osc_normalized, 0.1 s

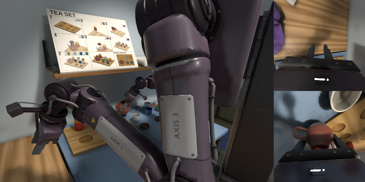R 574 -241 76, 45 28 -85, -53 85 0, 90. L 414 346 190, 45 24 -86, 87 -34 36, 30. Base. Camera -45 486 502, 55 -78 -31, -81 -59 5

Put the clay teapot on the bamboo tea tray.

[-0.001, 0.121, 0.002, 0.004, 0.000, -0.021, -0.45, -0.001, 0.002, -0.001, 0.000, 0.000, 0.000, 0.46, 0.000, 0.000, 0.000]
